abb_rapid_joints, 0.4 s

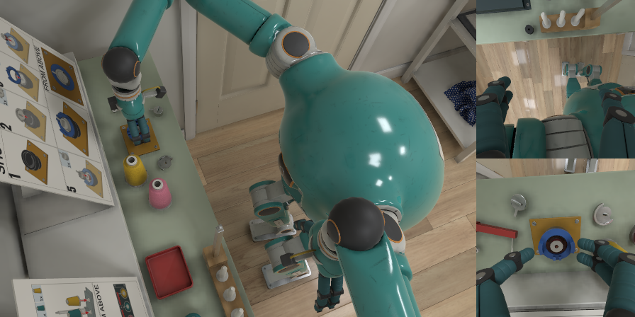R joints 119 78 -74 113 103 -91 -35, 484 -210 62, -1 1 -100, -12 99 1, 60, tips 0 -39 138, 12 38 139, -12 38 139. L joints 151 102 -56 140 -29 108 -5, 220 247 233, 0 0 -100, 0 -100 0, 126, tips 0 75 145, 12 -74 147, -12 -74 147. Torso joints 320. Base. Camera 462 362 989, -20 -41 -89, -96 26 9
T_ROB_R: MoveAbsJ [118.9,78.0,-73.6,112.6,102.9,-91.0,-34.8], vmax, fine, tool0;
T_ROB_R: g_MoveTo 60.3;
T_ROB_R: Set_thumb [0.0,-39.1,138.3];
T_ROB_R: Set_index [11.5,38.3,139.4];
T_ROB_R: Set_middle [-11.5,38.2,139.0];
T_ROB_L: MoveAbsJ [151.1,102.1,-55.5,140.5,-28.6,108.0,-4.7], vmax, fine, tool0;
T_ROB_L: g_MoveTo 126.1;
T_ROB_L: Set_thumb [0.0,75.1,145.4];
T_ROB_L: Set_index [11.5,-74.0,146.6];
T_ROB_L: Set_middle [-11.5,-74.0,146.6];
Set_torso [320.0];
Set_base [0.0,0.0,0.0];

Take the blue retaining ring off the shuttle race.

T_ROB_R: MoveAbsJ [116.8,77.7,-74.1,113.6,100.8,-89.0,-34.0], vmax, fine, tool0;
T_ROB_R: g_MoveTo 60.6;
T_ROB_R: Set_thumb [0.0,-39.0,137.9];
T_ROB_R: Set_index [11.5,38.5,139.4];
T_ROB_R: Set_middle [-11.5,38.0,138.8];
Set_base [-0.1,-0.2,0.0];
